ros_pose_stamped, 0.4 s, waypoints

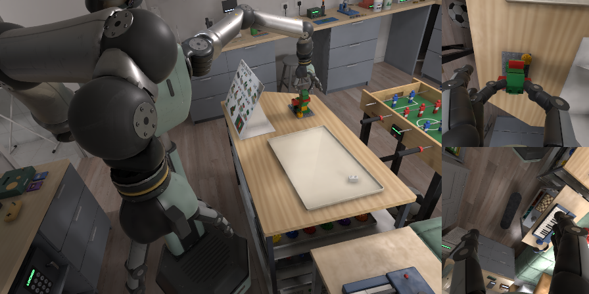R 631 -263 1284, 0 0 -100, 0 100 0, 126, tips 0 -75 145, 23 74 147, 0 74 147, -23 74 147. L 160 793 946, 0 2 -100, -57 -82 -2, 25, tips 0 22 144, 23 -78 145, 0 -21 145, -23 -78 145. Base. Camera 870 -324 1631, -65 47 -60, 68 71 -17
right_pose: {position: {x: 0.6313, y: -0.2627, z: 1.2842}, orientation: {x: 0.000, y: 1.000, z: 0.000, w: 0.001}}
right_gripper: {position: 0.1261}
right_thumb: {thumb_x: 0.0000, thumb_y: -0.0753, thumb_z: 0.1451}
right_index: {index_x: 0.0230, index_y: 0.0736, index_z: 0.1467}
right_middle: {middle_x: 0.0000, middle_y: 0.0736, middle_z: 0.1467}
right_ring: {ring_x: -0.0230, ring_y: 0.0736, ring_z: 0.1467}
left_pose: {position: {x: 0.1598, y: 0.7933, z: 0.9456}, orientation: {x: -0.955, y: 0.297, z: 0.004, w: 0.011}}
left_gripper: {position: 0.0249}
left_thumb: {thumb_x: 0.0000, thumb_y: 0.0217, thumb_z: 0.1440}
left_index: {index_x: 0.0230, index_y: -0.0776, index_z: 0.1450}
left_middle: {middle_x: 0.0000, middle_y: -0.0209, middle_z: 0.1454}
left_ring: {ring_x: -0.0230, ring_y: -0.0777, ring_z: 0.1449}
base: {forward: 0.0000, left: 0.0000, turn_left: 0.000}

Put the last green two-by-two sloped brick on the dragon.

right_pose: {position: {x: 0.6313, y: -0.2625, z: 1.2843}, orientation: {x: 0.000, y: 1.000, z: 0.000, w: 0.001}}
left_pose: {position: {x: 0.1597, y: 0.7940, z: 0.9404}, orientation: {x: -0.955, y: 0.297, z: 0.005, w: 0.012}}
left_gripper: {position: 0.0104}
left_thumb: {thumb_x: 0.0000, thumb_y: -0.0010, thumb_z: 0.1345}
left_index: {index_x: 0.0230, index_y: -0.0777, index_z: 0.1449}
left_middle: {middle_x: 0.0000, middle_y: 0.0120, middle_z: 0.1295}
left_ring: {ring_x: -0.0230, ring_y: -0.0779, ring_z: 0.1448}
